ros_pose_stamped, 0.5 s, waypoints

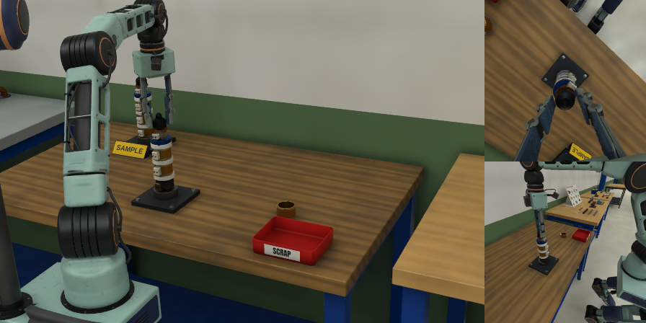R 548 161 242, 0 0 -100, -80 59 0, 44. Base. Camera -904 -821 818, 82 42 -38, 44 -90 -4
pose: {position: {x: 0.5477, y: 0.1615, z: 0.2420}, orientation: {x: 0.451, y: -0.893, z: 0.000, w: 0.000}}
gripper: {position: 0.0440}
base: {forward: 0.0000, left: 0.0000, turn_left: 0.000}

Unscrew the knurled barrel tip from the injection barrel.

pose: {position: {x: 0.5480, y: 0.1613, z: 0.2423}, orientation: {x: 0.442, y: -0.897, z: 0.000, w: 0.000}}
gripper: {position: 0.0281}
base: {forward: 0.0000, left: 0.0001, turn_left: 0.000}
